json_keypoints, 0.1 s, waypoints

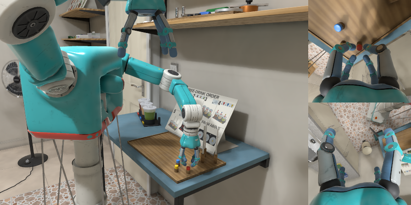R 302 -348 527, 0 0 -100, 54 84 0, 126, tips 0 -73 123, 72 0 123, 0 72 123, -72 0 123. L 431 20 61, -2 1 -100, 76 65 -1, 29, tips 0 21 123, 21 0 123, 0 -21 123, -21 0 123. Base. Camera 374 -874 549, -10 96 -25, 99 10 0
{"right": {"points": [301.4, -347.8, 646.9, 262.4, -409.7, 527.0, 341.1, -286.7, 526.9], "thumb": [0.0, -72.6, 123.2], "index": [72.4, 0.0, 123.3], "middle": [0.0, 72.4, 123.3], "ring": [-72.4, 0.0, 123.3]}, "left": {"points": [432.7, 19.3, 180.9, 449.2, 35.9, 60.7, 412.4, 4.1, 61.1], "thumb": [0.0, 20.9, 123.4], "index": [20.7, 0.0, 123.0], "middle": [0.0, -21.1, 123.0], "ring": [-21.4, 0.0, 123.2]}, "base": [0.0, 0.0, 0.000]}

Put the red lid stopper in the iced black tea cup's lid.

{"right": {"points": [300.9, -347.4, 647.4, 261.9, -409.3, 527.4, 340.7, -286.3, 527.3], "ring": [-72.3, 0.0, 123.3]}, "left": {"points": [432.2, 19.6, 162.9, 448.9, 35.7, 42.8, 412.6, 4.3, 43.1], "thumb": [0.0, 21.0, 123.4], "index": [21.7, 0.0, 123.6], "middle": [0.0, -20.9, 123.7], "ring": [-21.2, 0.0, 123.6]}, "base": [-0.5, 0.1, -0.001]}
